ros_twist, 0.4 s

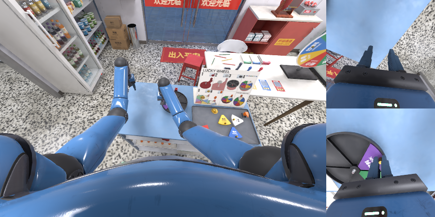R 572 -22 76, 0 0 -100, -4 100 0, 11. L 652 224 164, 0 0 -100, -23 97 0, 44. Base. Camera 97 -2 809, 50 -2 -87, -3 -100 0

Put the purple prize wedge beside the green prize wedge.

right_twist: {linear: {x: 0.000, y: 0.000, z: 0.002}, angular: {x: -0.01, y: 0.00, z: 0.00}}
right_gripper: {position: 0.025}
left_twist: {linear: {x: 0.000, y: 0.000, z: 0.000}, angular: {x: 0.00, y: 0.00, z: 0.00}}
left_gripper: {position: 0.044}
cmd_vel: {linear: {x: 0.000, y: 0.000}, angular: {z: 0.000}}
